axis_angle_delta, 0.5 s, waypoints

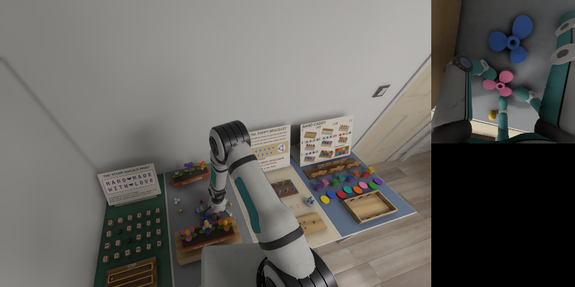R 442 153 0, 0 0 -100, 96 -28 0, 48, tips 0 -32 132, 112 -37 129, 18 26 133, -19 26 132, -113 -37 129. Base. Camera 23 184 1009, 69 -4 -72, -5 -100 0

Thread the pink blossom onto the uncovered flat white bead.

position: 0.0 0.0 -0.1; gripper: 2.9; thumb: 0.0 1.0 0.0; index: 0.0 0.0 0.0; middle: -0.5 -0.7 0.0; ring: 0.5 -0.7 0.0; little: 0.0 -0.1 0.0
